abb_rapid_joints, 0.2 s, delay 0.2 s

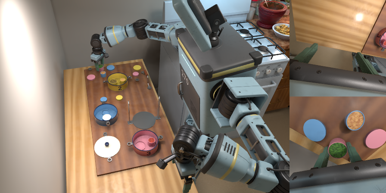R joints 80 58 -88 48 92 -72 -150, 483 -605 36, 0 0 -100, 65 76 0, 49. L joints 107 92 -83 130 100 -102 39, 277 420 266, -1 0 -100, 0 -100 0, 110. Torso joints 510. Base. Camera 514 839 1097, -17 -70 -69, -97 23 0
T_ROB_R: MoveAbsJ [79.9,58.3,-87.9,47.9,92.1,-72.1,-150.1], vmax, fine, tool0;
T_ROB_R: g_MoveTo 49.0;
T_ROB_L: MoveAbsJ [107.4,92.2,-83.3,130.3,99.7,-101.9,38.9], vmax, fine, tool0;
T_ROB_L: g_MoveTo 110.0;
Set_torso [510.0];
Set_base [0.0,0.0,0.0];

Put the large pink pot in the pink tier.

T_ROB_R: MoveAbsJ [82.2,60.5,-87.4,52.0,90.9,-74.8,-148.0], vmax, fine, tool0;
T_ROB_R: g_MoveTo 45.1;
T_ROB_L: MoveAbsJ [107.4,92.3,-83.3,130.4,99.7,-101.9,38.8], vmax, fine, tool0;
Set_base [-0.2,0.0,0.0];
